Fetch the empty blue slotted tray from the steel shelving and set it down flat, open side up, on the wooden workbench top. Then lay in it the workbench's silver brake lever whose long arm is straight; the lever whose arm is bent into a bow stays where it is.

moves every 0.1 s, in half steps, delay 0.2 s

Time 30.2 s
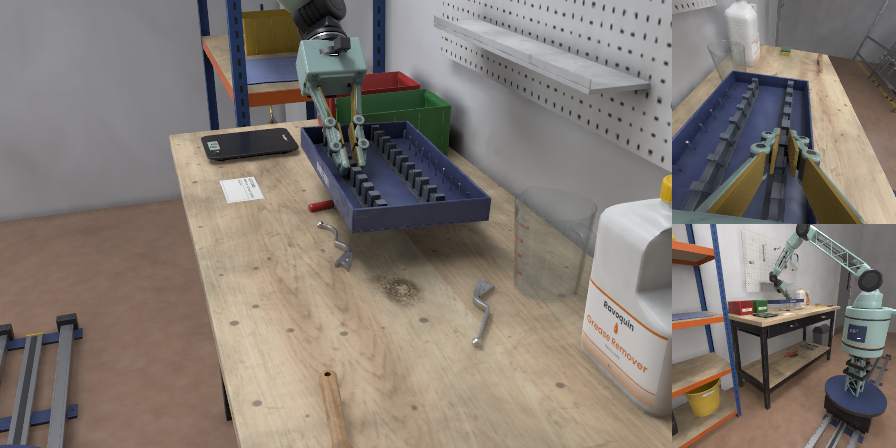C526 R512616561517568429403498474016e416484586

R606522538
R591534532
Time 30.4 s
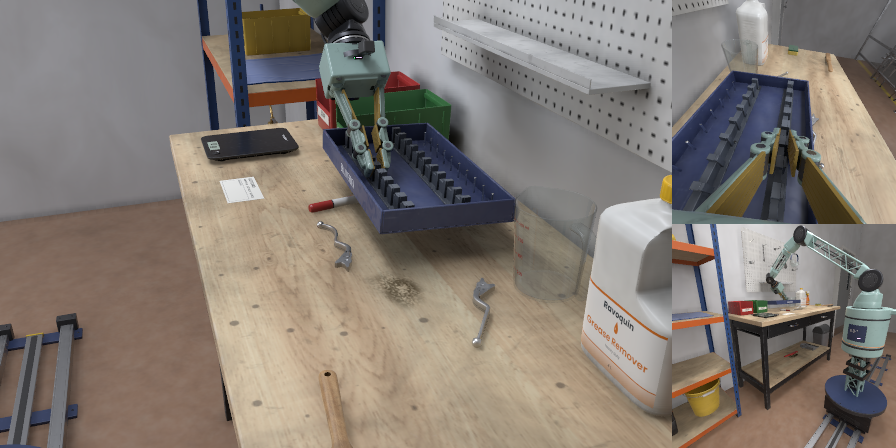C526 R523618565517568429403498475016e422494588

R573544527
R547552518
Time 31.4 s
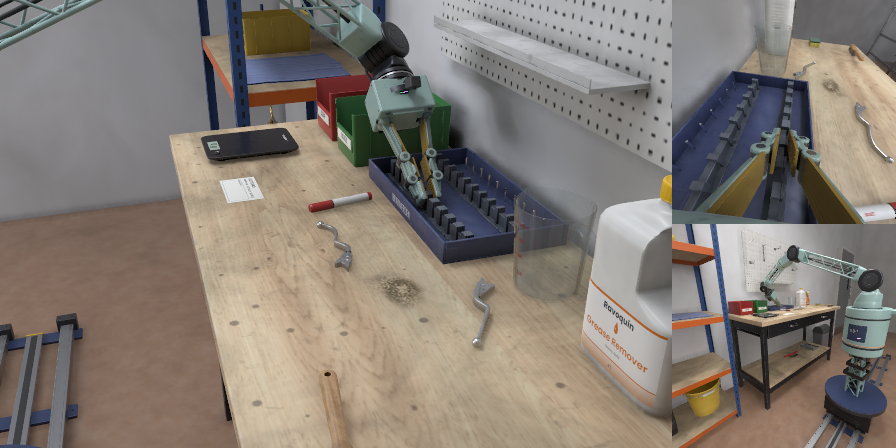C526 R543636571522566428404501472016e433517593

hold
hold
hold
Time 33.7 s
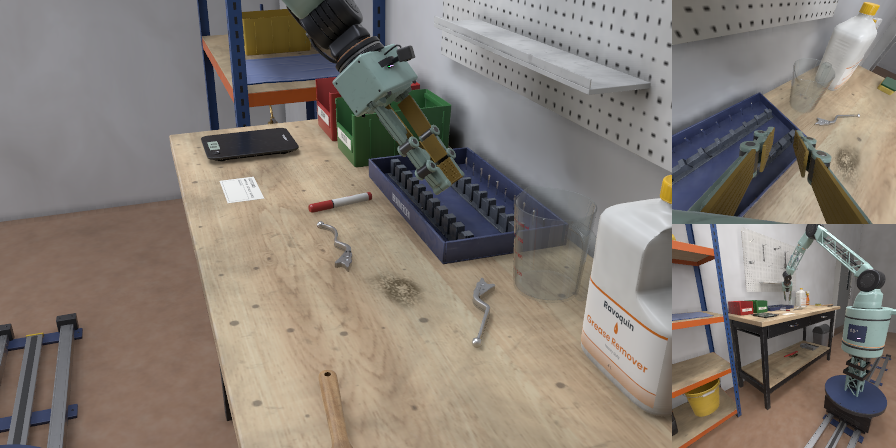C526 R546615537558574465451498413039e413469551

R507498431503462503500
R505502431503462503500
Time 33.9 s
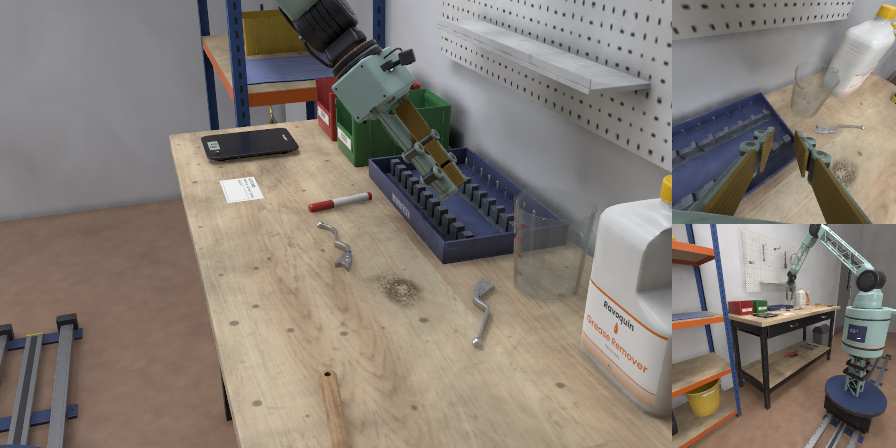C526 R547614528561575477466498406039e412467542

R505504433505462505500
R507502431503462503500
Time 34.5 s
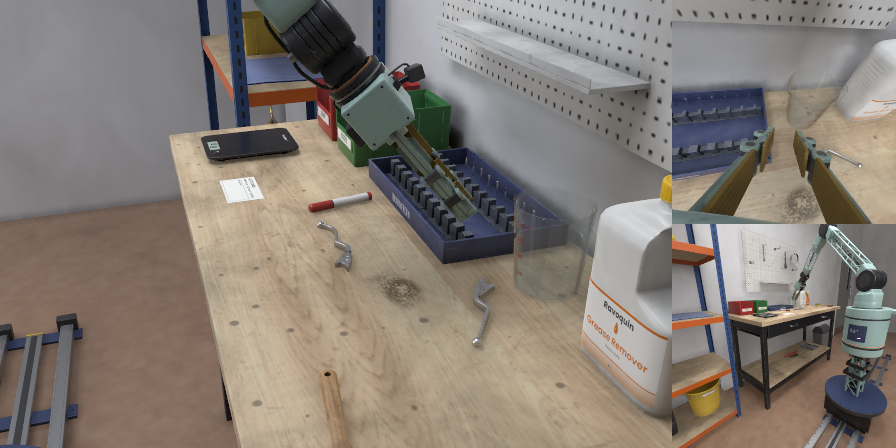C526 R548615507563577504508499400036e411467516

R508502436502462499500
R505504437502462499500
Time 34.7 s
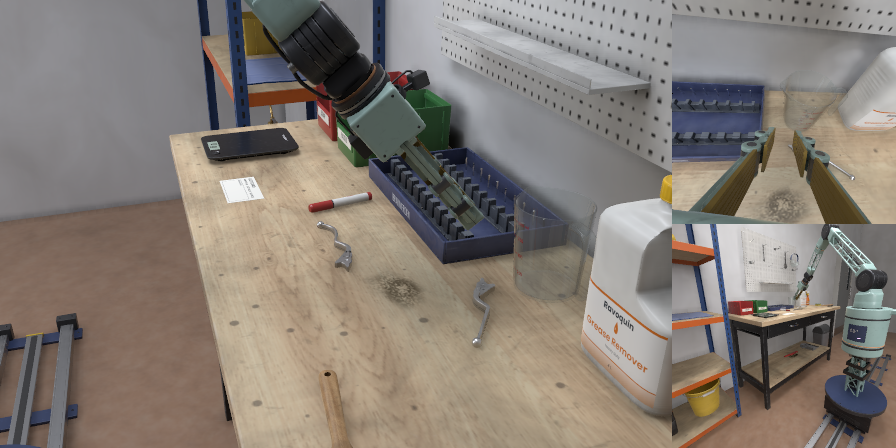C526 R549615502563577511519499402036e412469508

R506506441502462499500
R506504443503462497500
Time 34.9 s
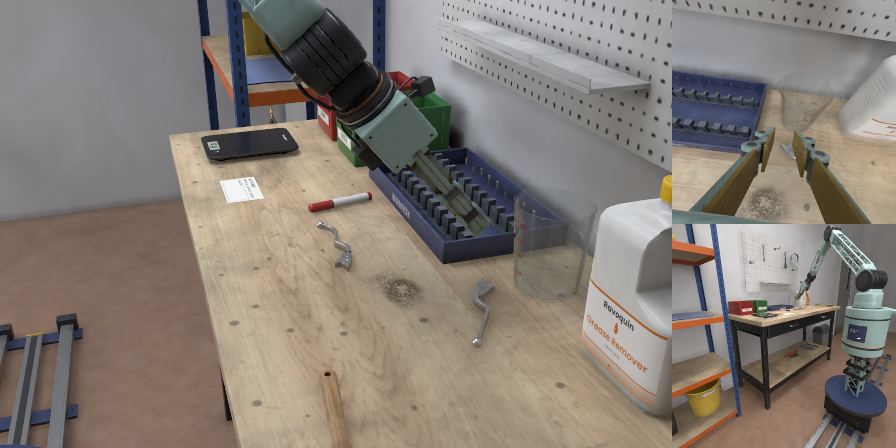C526 R550615496561577520532499405036e413473500

R505506445503462497500
R505508447505462497500
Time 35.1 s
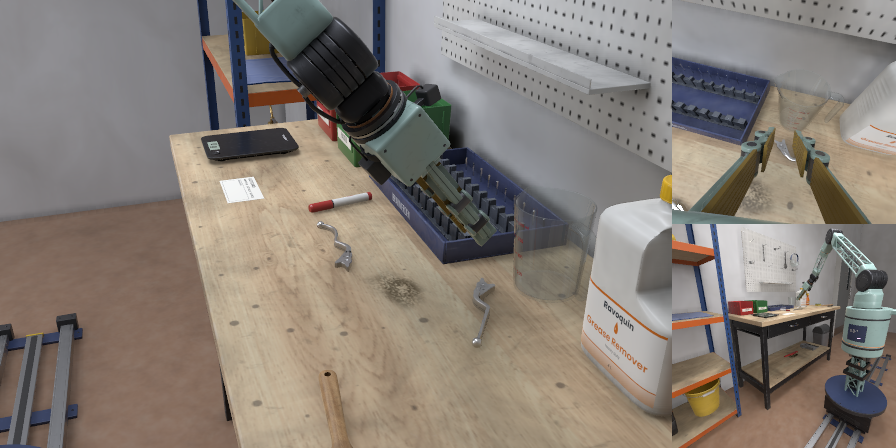C526 R550615490557577528545499411036e415478493

R504510449505462495500
R502512451504462495500
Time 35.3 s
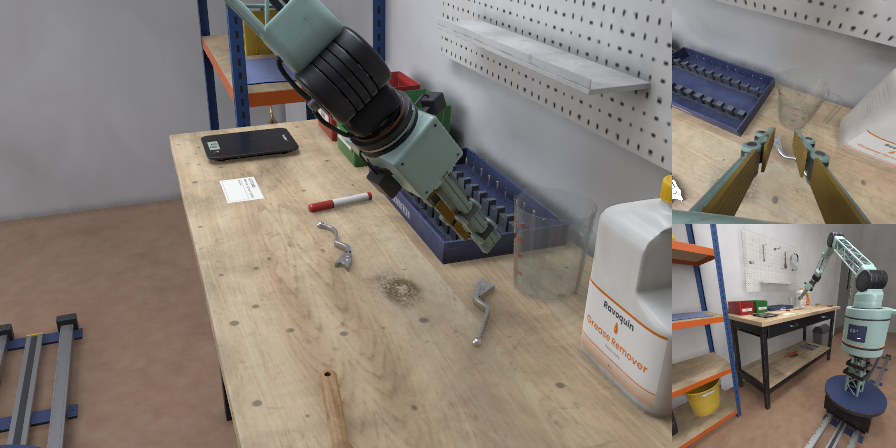C526 R550616484553577537557499418036e417484486

R501512452503462497500
R500514454505462497500
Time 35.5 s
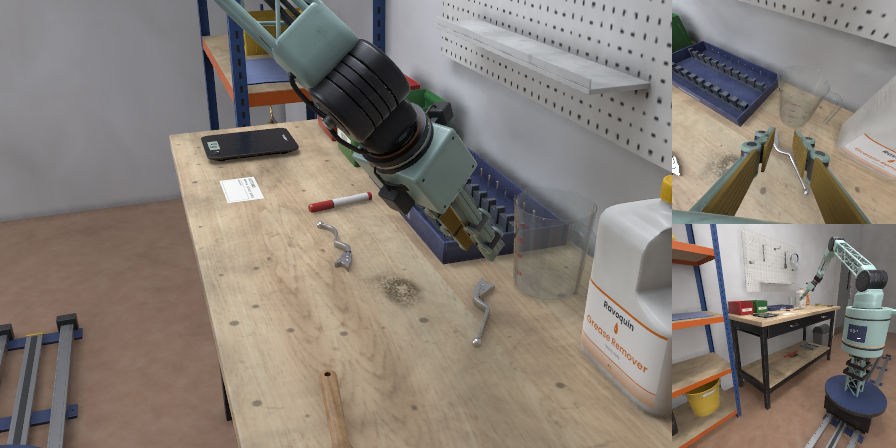C526 R550617477546576546571500430036e419491479

R501518452505462497500
R502520455505464497500
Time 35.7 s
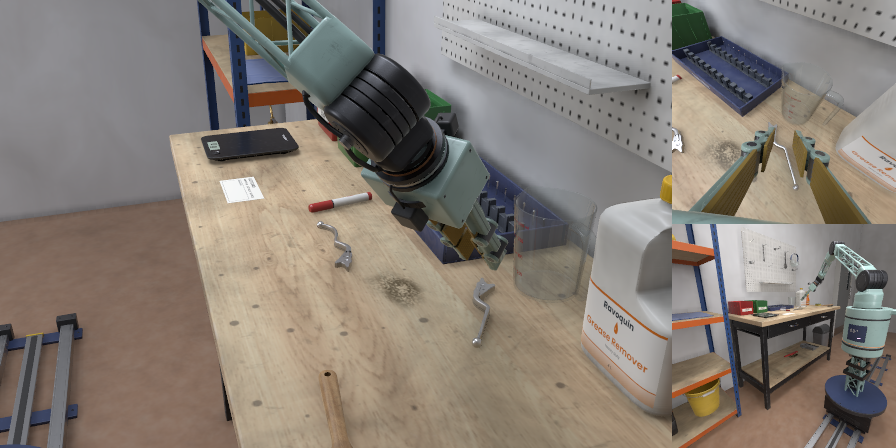C526 R550618474541576551578500438036e422499473

R503520459505466497500
R504518466505472497500
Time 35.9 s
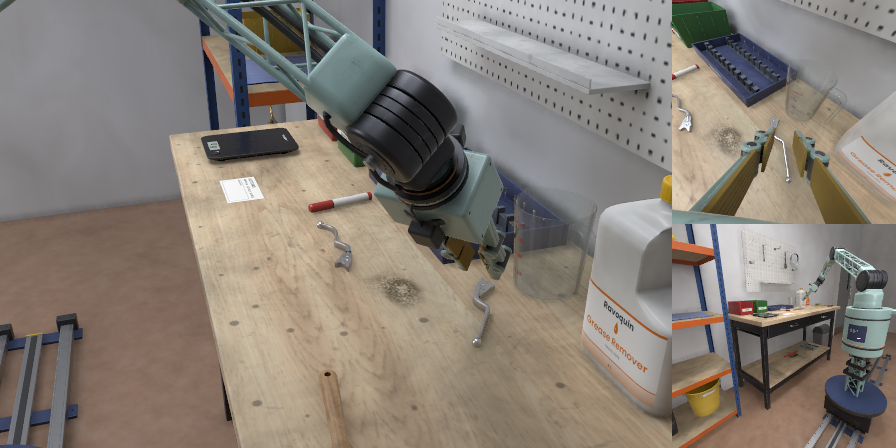C526 R549620467532575558588500452036e426511467

R505516476505480497500
hold
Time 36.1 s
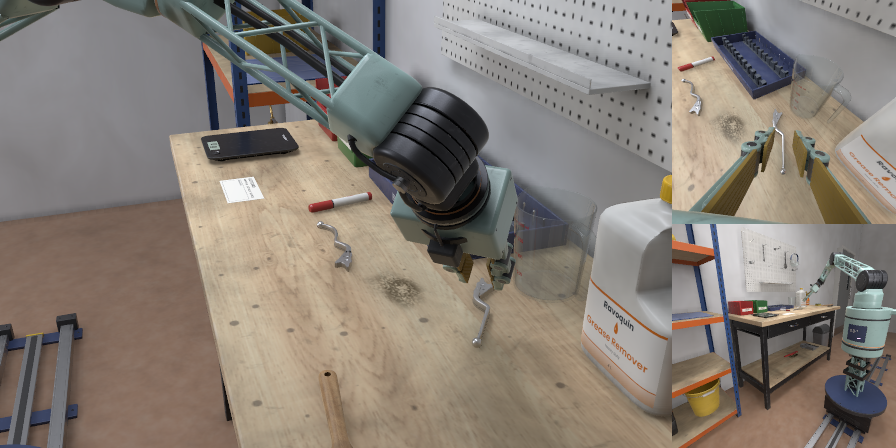C526 R549622464526575561592500460036e429522463

R504504499
hold
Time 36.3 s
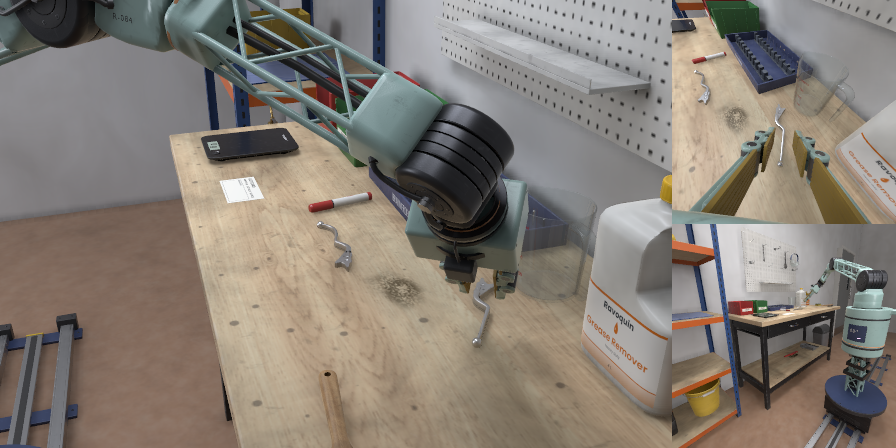C526 R549623461522574564594501466036e430528461

hold
hold
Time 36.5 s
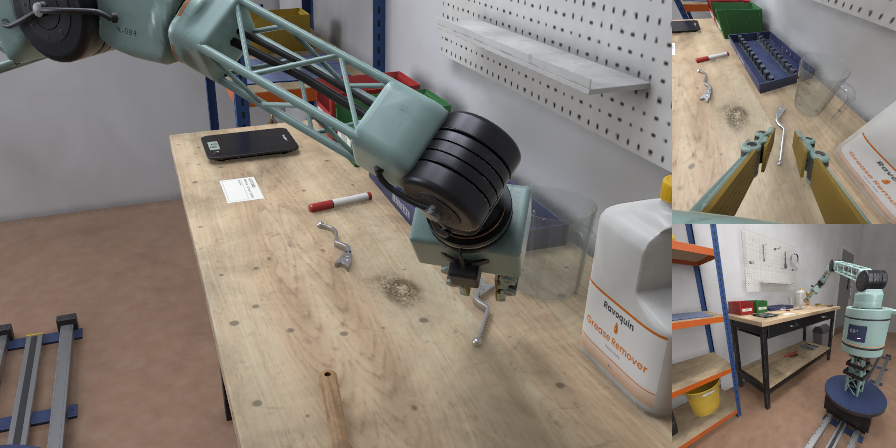C526 R549623462523573564594500466036e430528461

hold
R503500503
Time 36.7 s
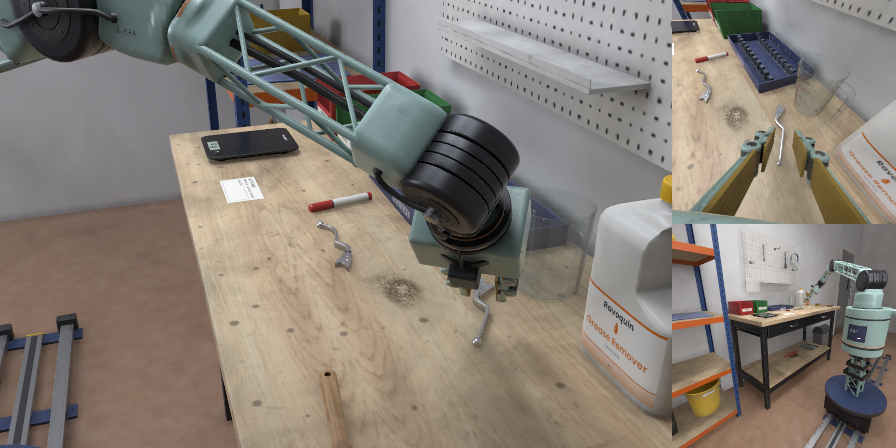C526 R550623462523573564594500466036e430528461

hold
hold
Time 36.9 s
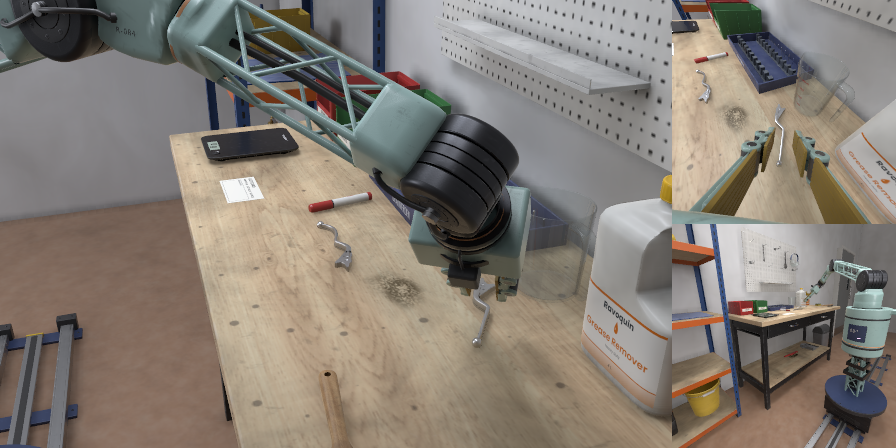C526 R550623462523573564594500466036e430528461

hold
R505520518500500500497
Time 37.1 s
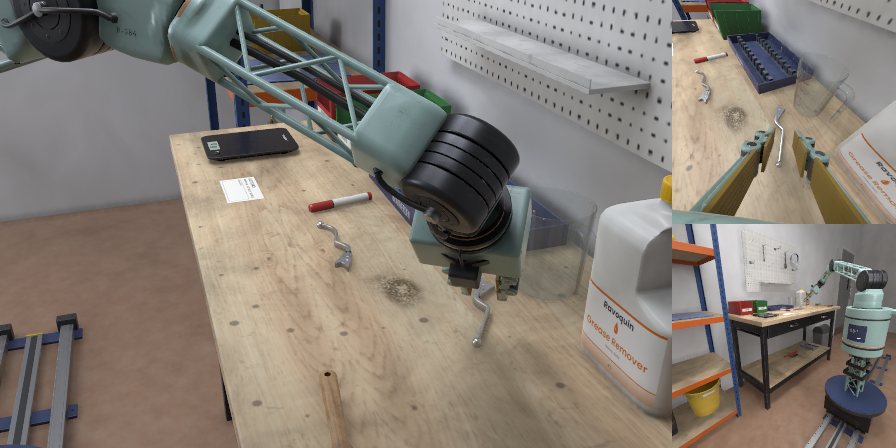C526 R550623462523573564594500466036e430528461

R510542536500500500496
R514558546
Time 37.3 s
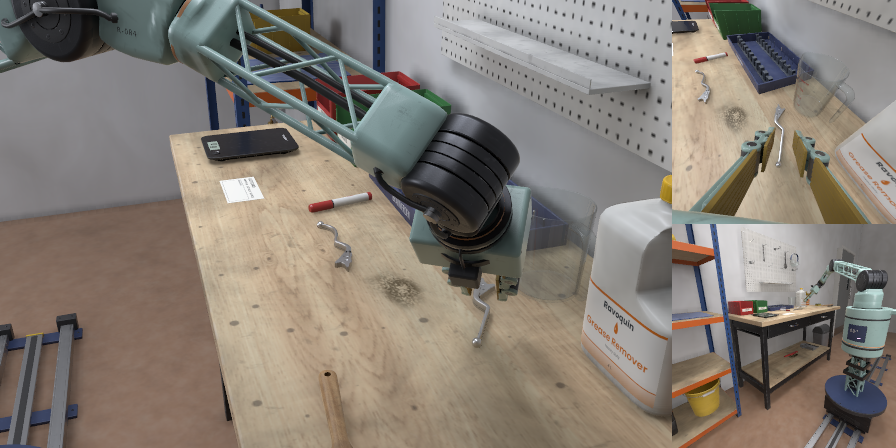C526 R550624462524573564594500466036e431528462

R512558539498502499500
R507548527
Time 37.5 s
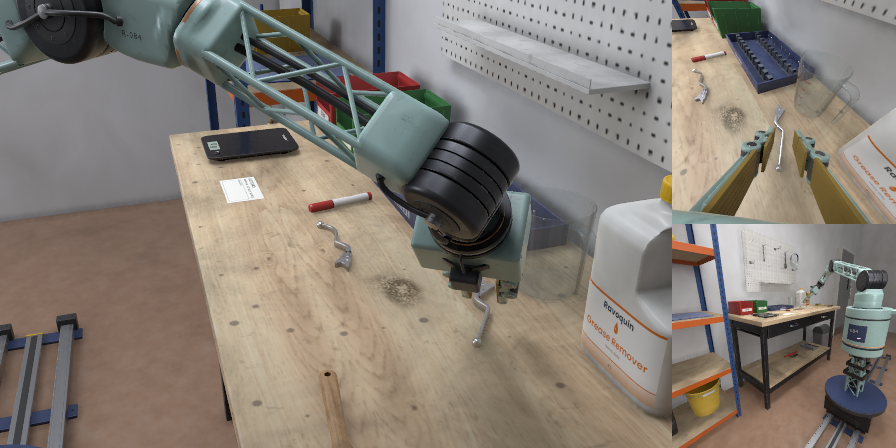C526 R552629467523573565594500466032e433531464

R504536516
R501520504
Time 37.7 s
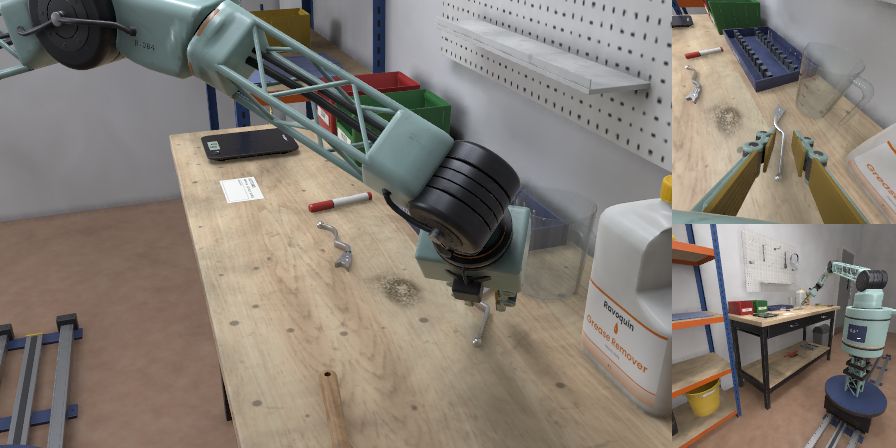C526 R553636471523573564594500465032e434532466

hold
hold
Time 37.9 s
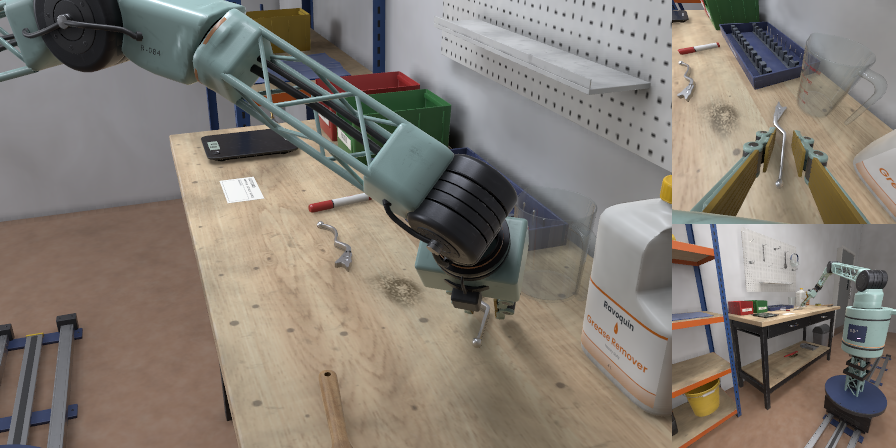C526 R553639472524573564594500465032e434533466

R500498500500500500468
hold
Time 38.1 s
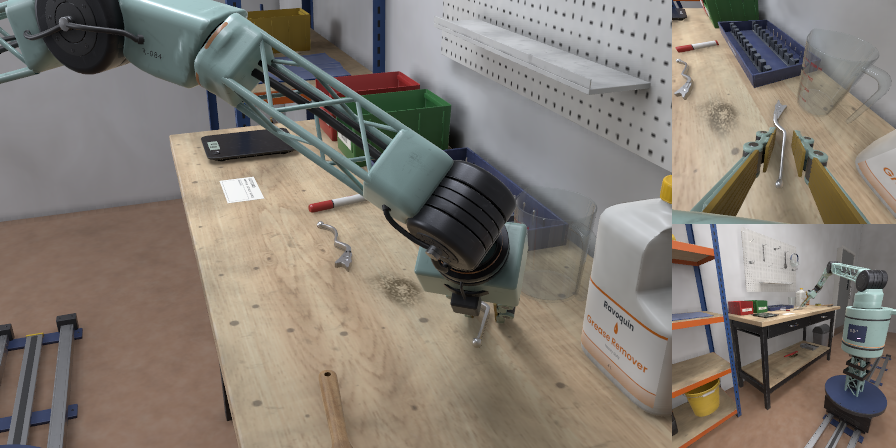C526 R553639472524573564594500465032e434532466

hold
hold
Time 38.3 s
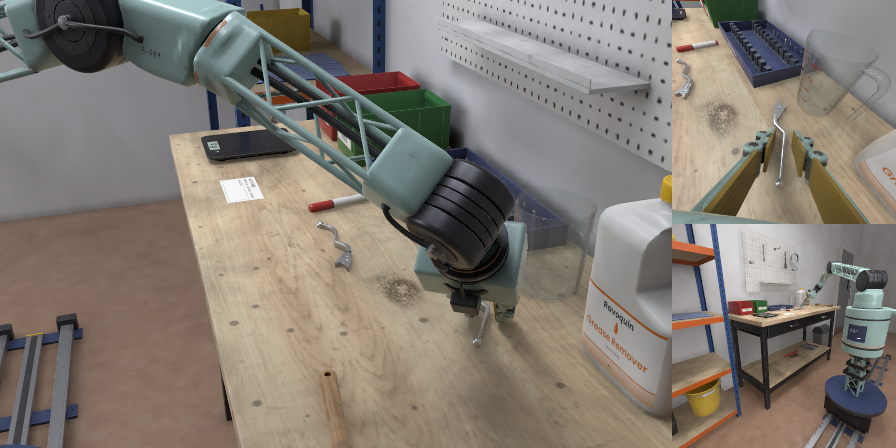C526 R553639472524573564594500465032e434532466

hold
hold
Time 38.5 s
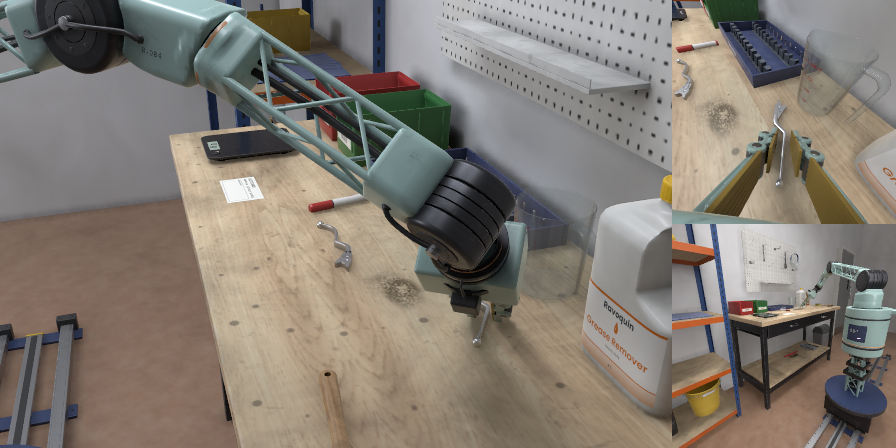C526 R553639472524573564594500465011e434532466

hold
hold
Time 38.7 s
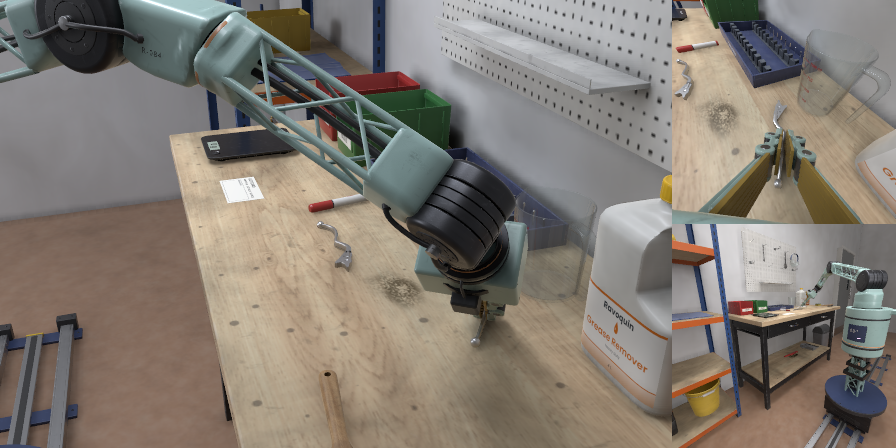C526 R553639472524573564594500465005e434532466

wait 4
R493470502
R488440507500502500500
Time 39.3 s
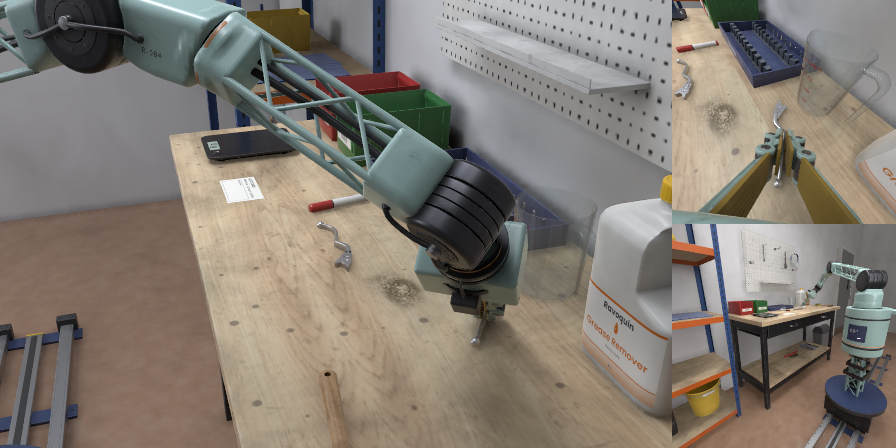C526 R553639472524573564594500465005e434532466

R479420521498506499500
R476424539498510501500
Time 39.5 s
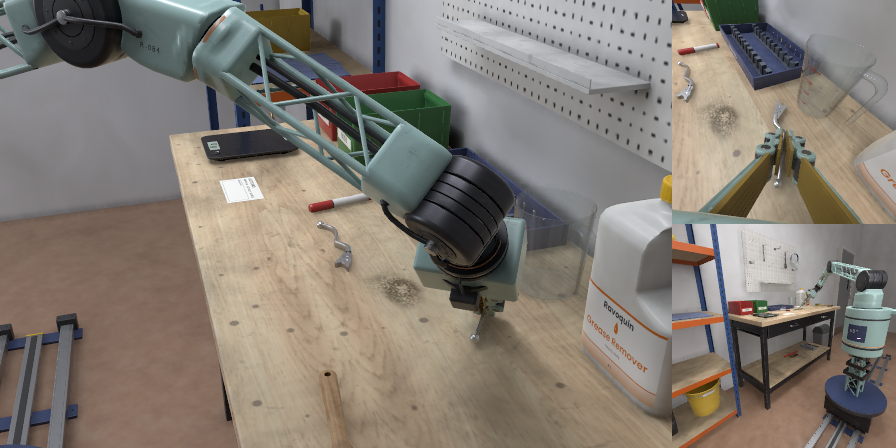C526 R551631473526573564593499463006e433526466

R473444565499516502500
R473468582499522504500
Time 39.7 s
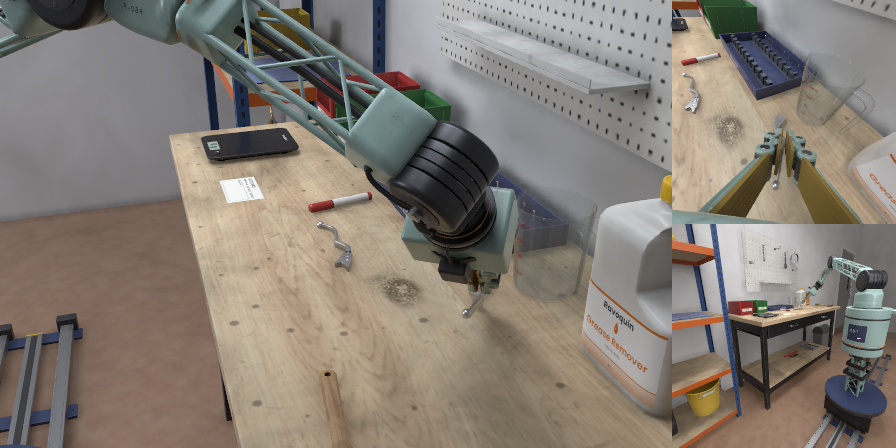C526 R549623478529572562591499459000e429514470

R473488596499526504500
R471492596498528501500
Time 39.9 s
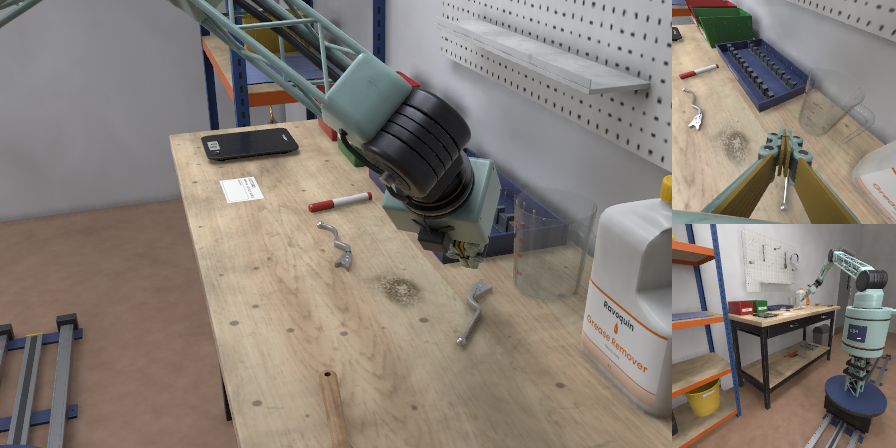C526 R547621485534572561588499452000e425501476

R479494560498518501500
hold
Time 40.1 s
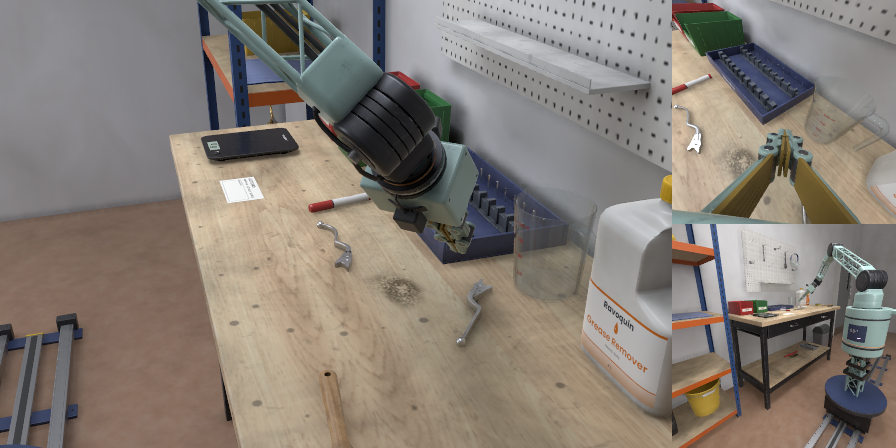C526 R544621496540572557582499443000e421490483

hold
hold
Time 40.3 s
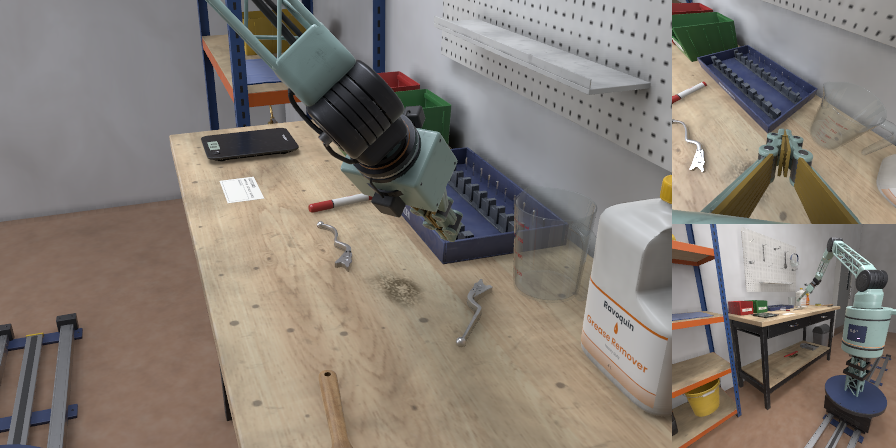C526 R542620498542573554580498440000e419487486

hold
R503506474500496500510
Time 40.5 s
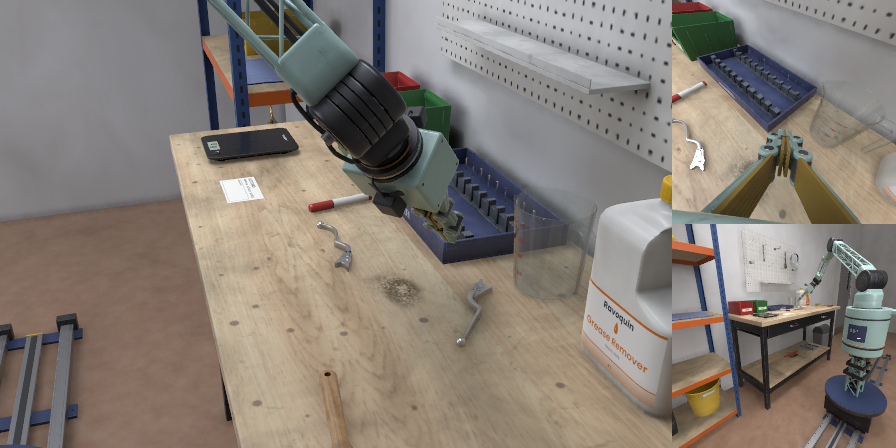C526 R542620498541573555581499441000e420487486

R507512446500492500519
R511522418502488501500
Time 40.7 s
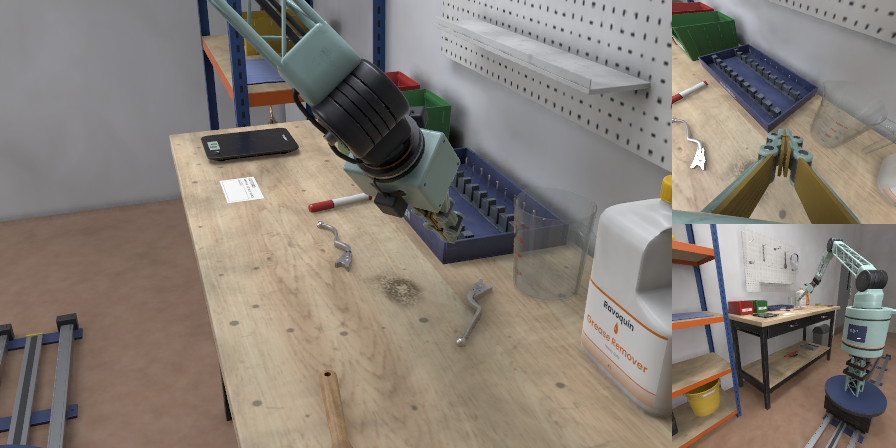C526 R543621495540573555582499442001e420489485

R514526406502486501523
R515526402502486501500
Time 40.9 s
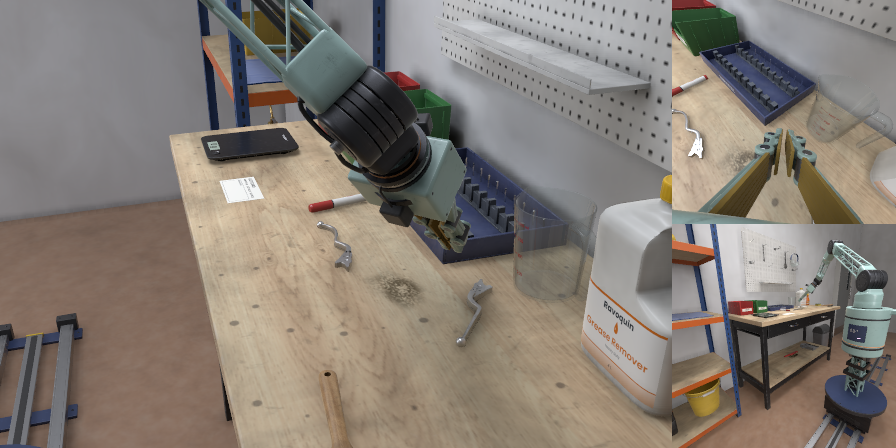C526 R544623486537573557584500446022e422494479

R513524410501486498506
R511520430501490498500
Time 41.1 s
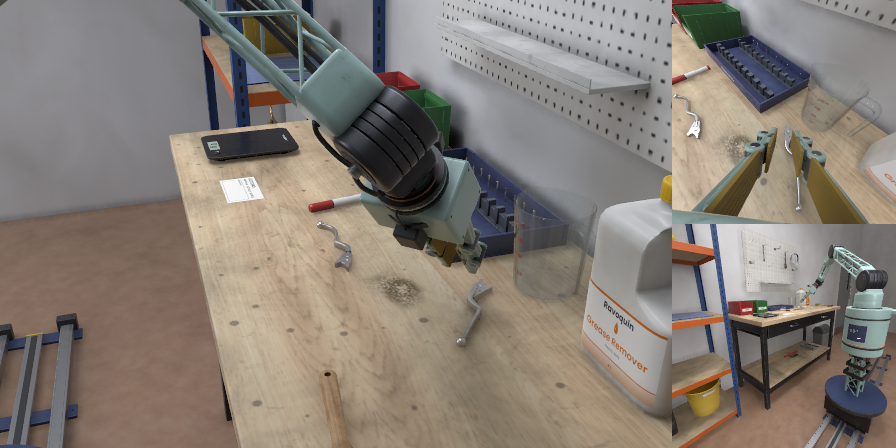C526 R546626475533574559587500451033e425504472

R509514455501494498500
R504506478501498498500
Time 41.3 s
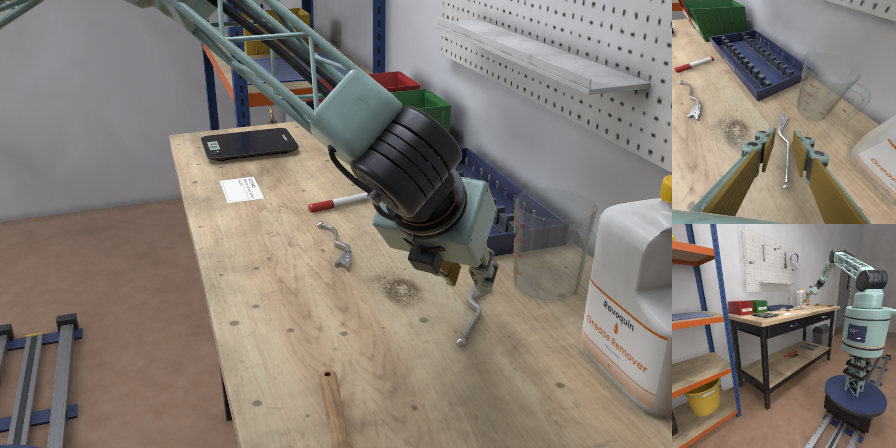C526 R546627470531574560589501454034e426512467

hold
hold
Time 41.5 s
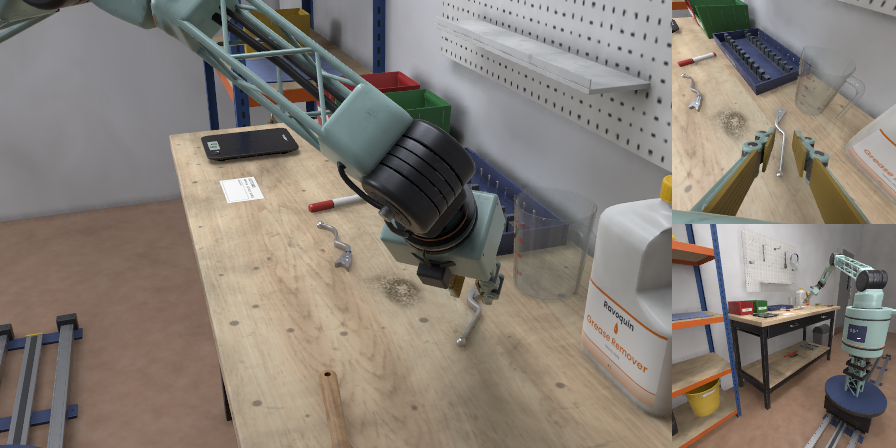C526 R547628467530573561590501456034e427515465

hold
hold
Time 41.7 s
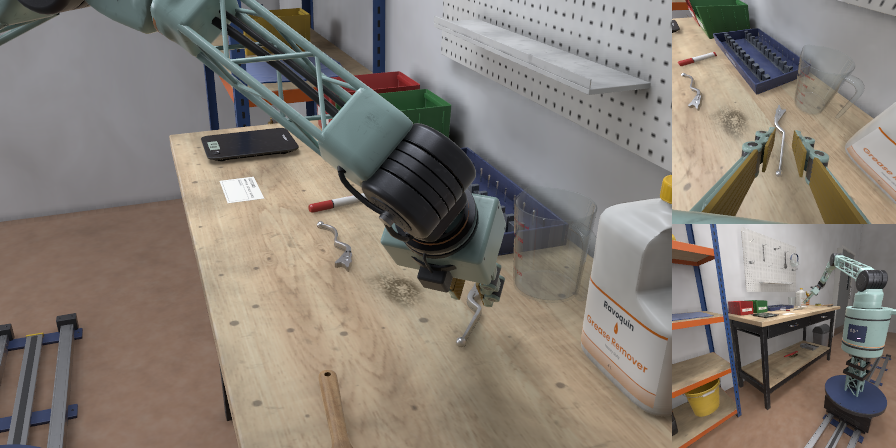C526 R547628467530573561589500455034e427515465

R501500498
R501500496
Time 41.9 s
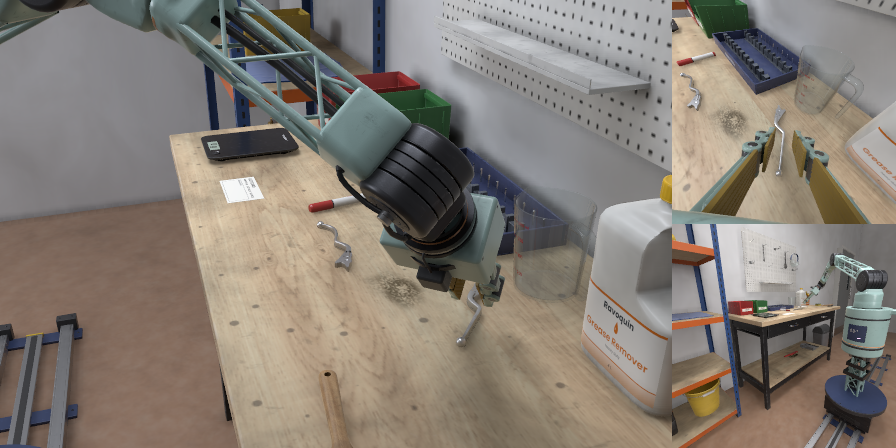C526 R547628467531573561589500455034e427515465

hold
hold
